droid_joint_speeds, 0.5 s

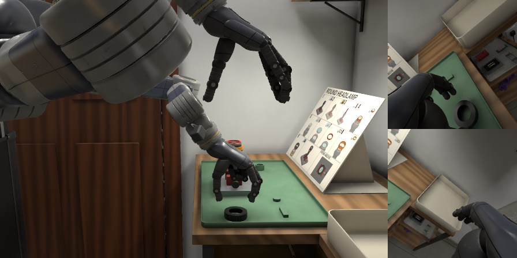R joints 41 103 -55 112 79 -106 67, 433 -130 316, 0 0 -100, 100 0 0, 96, tips 15 -12 123, 21 106 124, 4 106 125, -13 107 122, -28 104 102. L joints 34 77 -101 116 36 -83 87, 442 77 58, 0 0 -100, -100 0 0, 59, tips 15 -10 124, 24 -84 126, 6 -84 125, -10 -40 66, -22 -39 59. Torso joints 544. Base. Camera 357 -712 372, -1 98 -19, 100 1 -2

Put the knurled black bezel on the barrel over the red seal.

[0.00, 0.00, 0.00, 0.00, 0.00, 0.00, 0.00, 0.00, 0.000, 0.000, 0.000, 0.000, 0.000, 0.000, 0.000, 0.000, 0.000, 0.000, 0.000, 0.000, 0.000, 0.000, 0.000, 0.01, -0.13, -0.15, -0.08, -0.18, 0.09, 0.03, 0.38, 0.000, 0.000, 0.000, 0.000, 0.000, 0.000, 0.000, 0.000, 0.000, 0.000, 0.000, 0.000, 0.000, 0.000, 0.000, 0.000, 0.000, 0.000, 0.000]
